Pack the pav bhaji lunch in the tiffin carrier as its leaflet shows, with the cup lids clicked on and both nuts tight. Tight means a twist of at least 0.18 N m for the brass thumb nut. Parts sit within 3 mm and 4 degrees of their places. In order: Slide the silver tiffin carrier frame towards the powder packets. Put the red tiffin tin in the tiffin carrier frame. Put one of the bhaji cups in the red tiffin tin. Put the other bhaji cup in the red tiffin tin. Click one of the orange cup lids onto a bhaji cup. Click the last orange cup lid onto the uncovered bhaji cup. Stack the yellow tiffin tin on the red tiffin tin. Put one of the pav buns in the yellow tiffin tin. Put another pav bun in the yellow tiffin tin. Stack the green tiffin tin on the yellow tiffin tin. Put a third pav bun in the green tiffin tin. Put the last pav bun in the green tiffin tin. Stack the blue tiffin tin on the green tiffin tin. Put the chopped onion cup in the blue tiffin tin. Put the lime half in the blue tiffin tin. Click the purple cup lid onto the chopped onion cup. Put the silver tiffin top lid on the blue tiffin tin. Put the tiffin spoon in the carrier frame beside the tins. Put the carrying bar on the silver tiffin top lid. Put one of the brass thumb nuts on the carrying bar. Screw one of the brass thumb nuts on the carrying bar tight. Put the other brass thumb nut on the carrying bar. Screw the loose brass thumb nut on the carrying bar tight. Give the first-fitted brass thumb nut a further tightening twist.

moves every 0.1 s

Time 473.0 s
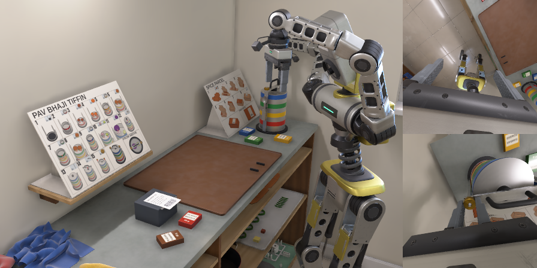C522 R610672845500600500442500419024e647618783 L563609616500600500474500597110e626579591

R500500500500500500510
hold
hold
hold
R500500500500495500500
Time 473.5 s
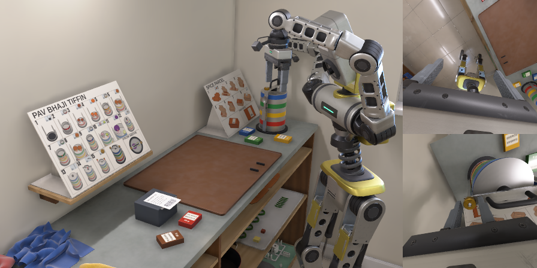C522 R610672845500600500442500419034e647618783 L563609616500600500474500597110e626579591

R500500500500475500500
R500500500500455500500
R500500500500447500500
R500500500500445500500
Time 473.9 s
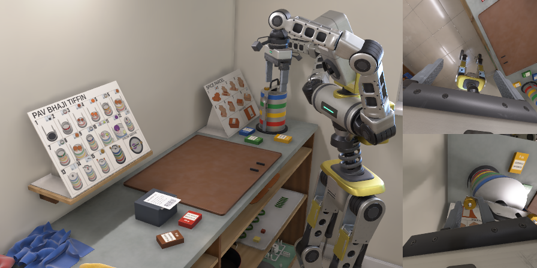C522 R610672845500600500495500400034e648621784 L563609616500600500474500597110e626579591

R500500500500445500500e500504502
R500500500500446500500
R500500500500446500500
R500500500500446500500
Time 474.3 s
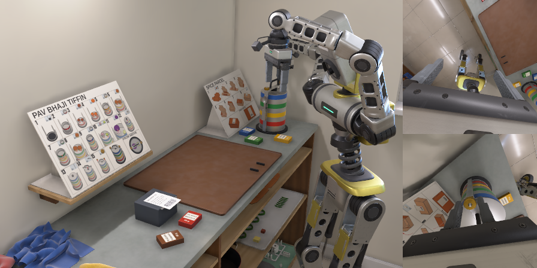C522 R610672845500600500571500430034e648623785 L563609616500600500474500597110e626579591

R500500500500446500500
R500500500501445500500
R500500500501445500500
R500500500500446500500
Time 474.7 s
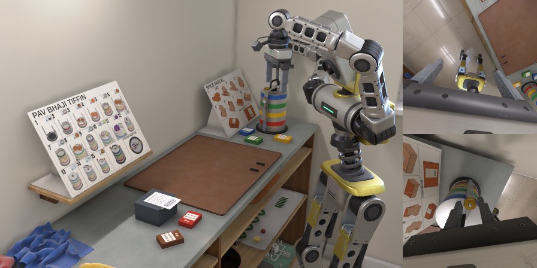C522 R610672845500600500600500506034e649626785 L563609616500600500474500597110e626579591

R500500500500446499500
R500500500500446499500e500502500
R500500500500445500500
R500500500500445500500
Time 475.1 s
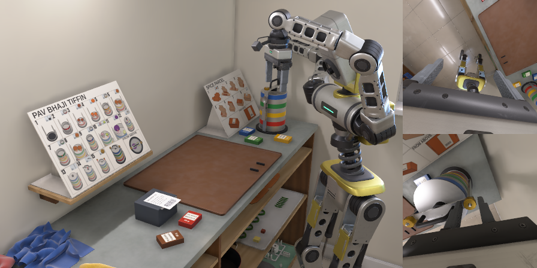C522 R610672845500600500563500578034e649628786 L563609616500600500474500597110e626579590

R500500500500446500500
R499500500500446500500
R500500500500446500500
R500500500500446500500
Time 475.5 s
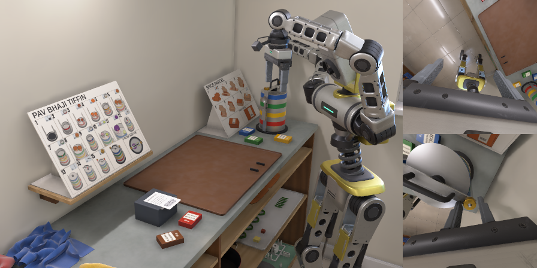C522 R610672845500600500485500599034e649630786 L563609616500600500474500597110e626579590

R500500500500445500500e500501500
R500500500501451500500
R501500500501471500500
hold
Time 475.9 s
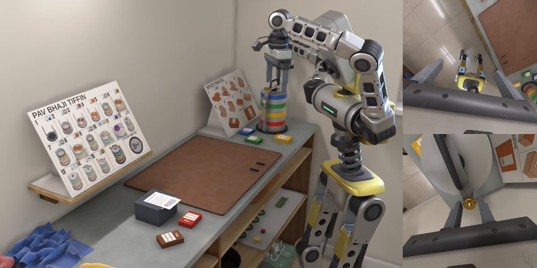C522 R610672845500600500427500568034e650631786 L563609616500600500474500597110e626579590

hold
R499500500500500500466
hold
hold
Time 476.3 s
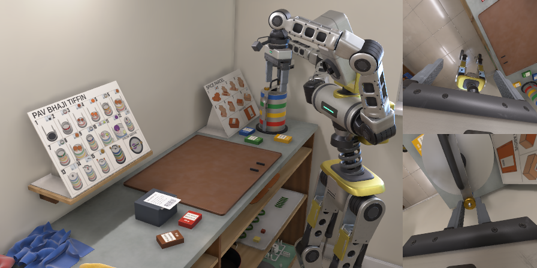C522 R610672845500600500426500567024e650631786 L563609616500600500474500597110e626579590

hold
R500500500500506500500
R500500500500525500500
R500500500500545500500
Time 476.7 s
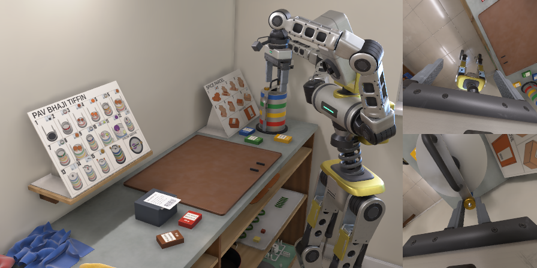C522 R610672845500600500438500579024e650630786 L563609616500600500474500597110e626579590

R500500500500553500500
R500500501500554500500e499493498
R500500500500554500500
R500500500500554500500
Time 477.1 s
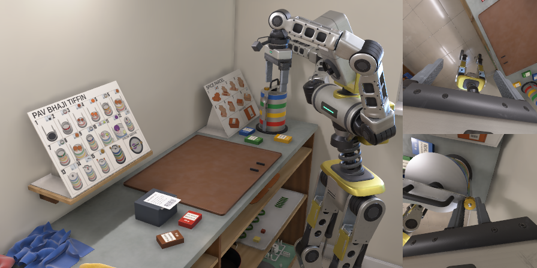C522 R610672845500600500525499597024e649628786 L563609616500600500474500597110e626579591

R500500500500554501500
R500500500500554501500
R500500500500554500500
R500500500499555500500
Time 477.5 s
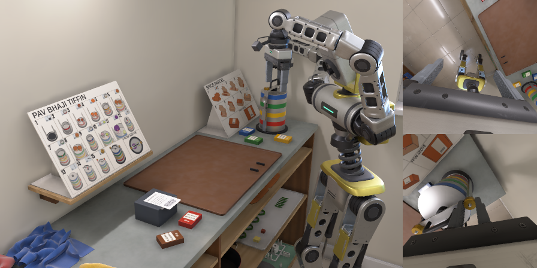C522 R610672845500600501588500547024e649627786 L563609616500600500474500597110e626579591

R500500500499555500500
R500500500500554500500
R500500500500554500500e499493498
R500500500500554500500
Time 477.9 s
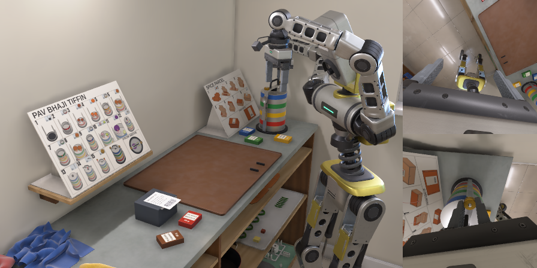C522 R610672845500600500595500467024e649625785 L563609616500600500474500597110e626579591

R500500500500555500500
R500500500500555500500
R500500500500554500500
R500500500500554500500
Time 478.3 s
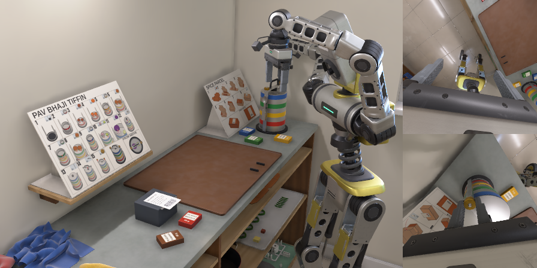C522 R610672845500600500541500409025e648623785 L563609616500600500474500597110e626579591

R499500500500555500500e497491498
R500500500500550500500
R500500500500530500500
R500500500500510500500
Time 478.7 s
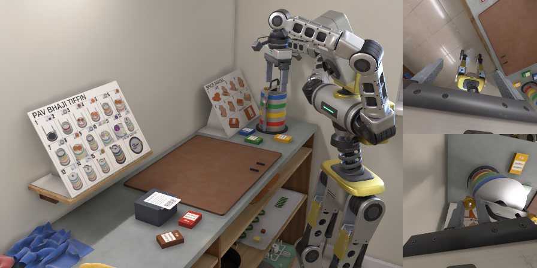C522 R610672845500600500485500401024e647620784 L563609616500600500474500597110e626579591

hold
hold
R500500500500516500500
R500500500500528500500
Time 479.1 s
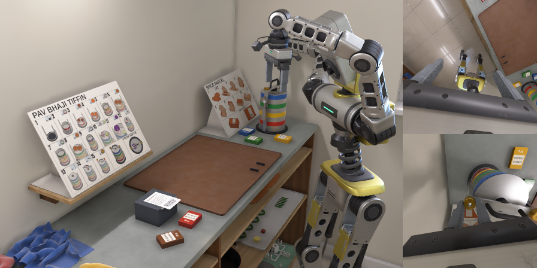C522 R610672845500600500470500405025e647620784 L563609616500600500474500597110e626579591

R500500500500521500500
R500500500
hold
hold
R500500500500501500511
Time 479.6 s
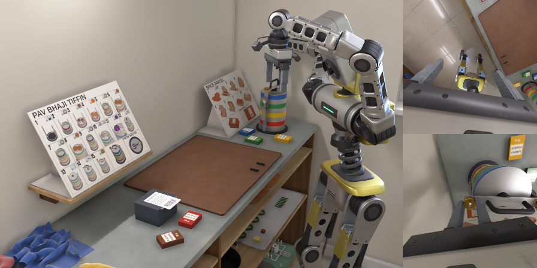C522 R610672845500600500459500409025e647619784 L563609616500600500474500597110e626579591

hold
hold
hold
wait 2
R500485500500499500500
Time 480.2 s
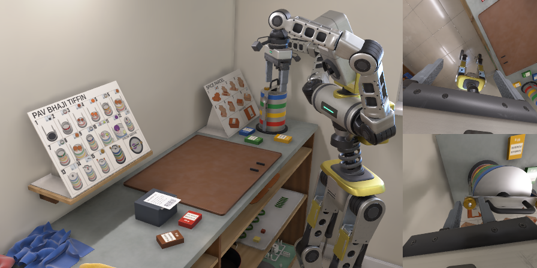C522 R610672845500600500458500409036e647619784 L563609616500600500474500597110e626579591

R499470499500496500500
R497468495500485500500
R494475491500473500500
R492485490500467500500
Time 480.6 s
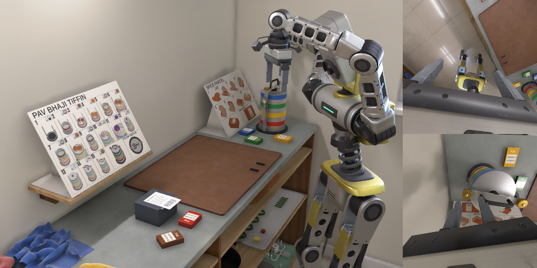C522 R608660843500600500480500402036e646615782 L563609616500600500474500597110e626579591

R492492490500466500500
R492496490500466500500
R492498489500466500500e504499498
R491499489500467500500
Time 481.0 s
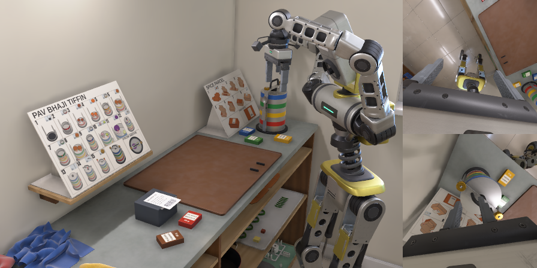C522 R605658839500600500532500405036e647615782 L563609616500600500474500597110e626579591

R491499490500467500506
R492500490499466500500
R492500490499466500500
R492500490500467500500
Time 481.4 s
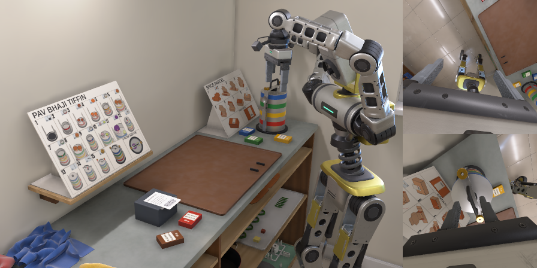C522 R601657835500600500570500429042e648616782 L563609616500600500474500597110e626579591

R492500489500467500500
R492499489500466500500
R491500490500466500500
R491500490500467500500
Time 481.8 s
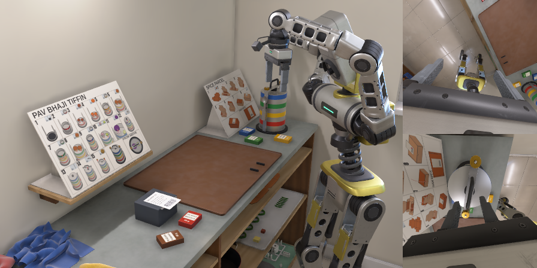C522 R597657830500600500598500480042e649618782 L563609616500600500474500597110e626579591

R492500490500467500500
R493500490500466500500
R492501490500466500500
R492501491500466500500
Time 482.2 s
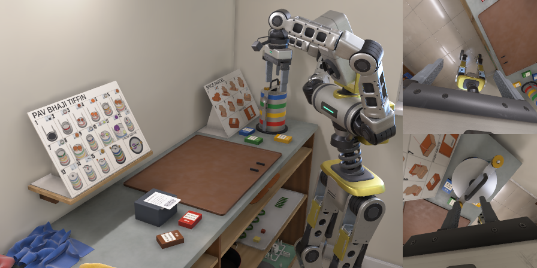C522 R594657825500600500595500531042e650621783 L563609616500600500474500597110e626579591

R493501491500467500500
R494502491500467500500e500502501
R494502492500466500500
R494502492500466500500
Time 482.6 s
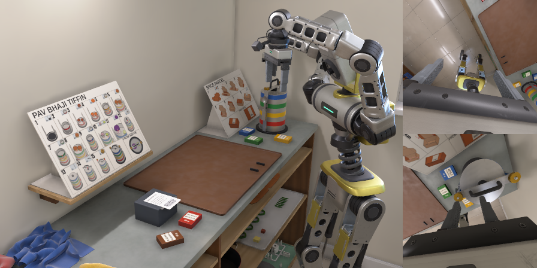C522 R591658822500600501572500570042e650622784 L563609616500600500474500597110e626579591

R493503492500466500500
R493504493500467500500
R494504493500467500500e499496499
R496505493500466500500e500494498
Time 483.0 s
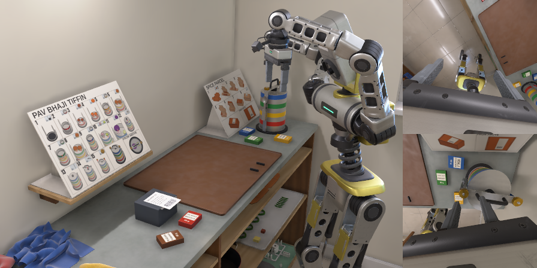C522 R588660818500600500521500598042e649623784 L563609616500600500474500597110e626579591

R497505494500466500500
R496506495500467500500
R496508496500467500500
R497509497500467500500
